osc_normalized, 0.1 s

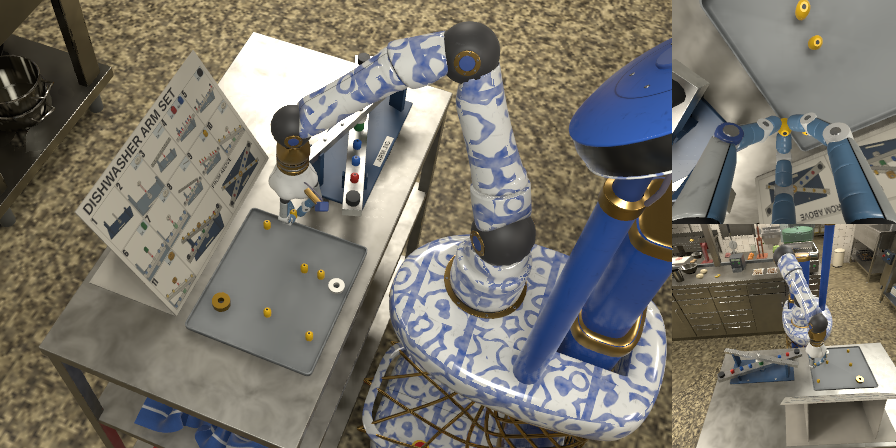R 456 14 75, 0 1 -100, 87 49 0, 9, tips 0 -12 146, 12 6 146, -11 6 146. Base. Camera 82 837 1360, 18 -53 -83, -93 -37 3

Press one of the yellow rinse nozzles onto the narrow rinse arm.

[0.009, -0.086, 0.109, 0.000, 0.000, 0.000, 1.00, 0.000, 0.000, 0.000, 0.000, 0.000, 0.000, 0.000, 0.000, 0.000, 0.000, 0.000, 0.000]
